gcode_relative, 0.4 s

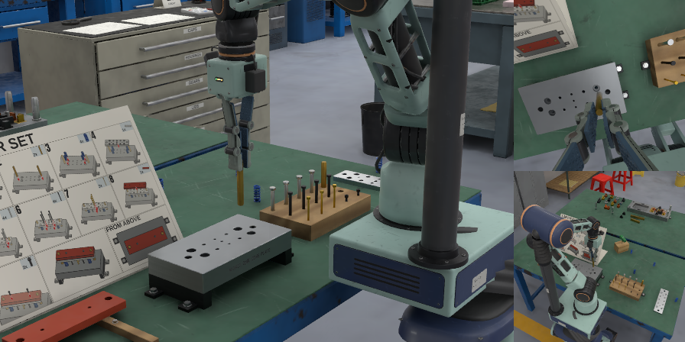R 330 112 1023, 0 -1 -100, 0 -100 1, 11. Base. Camera -624 1220 1484, 60 -73 -32, -77 -63 -1

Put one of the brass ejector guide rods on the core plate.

G91 G1 X-4.4 Y92.6 Z0.8 A0.0 B0.0 C0.0 S0.0
